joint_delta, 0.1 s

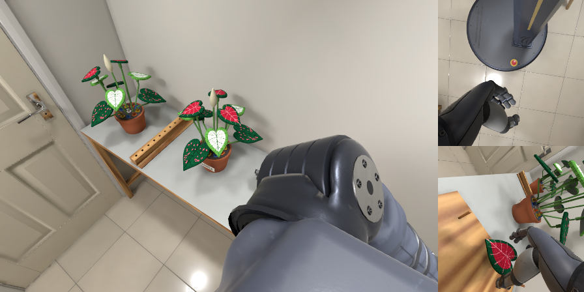R joints -47 17 40 98 60 -34 -66, 175 -567 893, 0 -39 -92, 99 13 -5, 86, tips 15 -4 124, 24 98 125, 7 97 125, -10 40 66, -22 39 59. L joints -6 9 -99 12 38 -13 18, -96 308 594, -61 52 -59, -40 44 80, 21, tips 15 -29 124, 21 -64 125, 4 -65 125, -12 -65 122, -28 -67 109. Torso joints 927. Base. Head -56 49. Camera 94 -65 1636, 37 -55 -75, -83 -56 0

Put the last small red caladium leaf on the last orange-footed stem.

R507505492480510511486499t500500500i500500500m500500500r500500500l500501499 L500500500500500500500501t500500500i500500500m500500501l500500500 B500500500
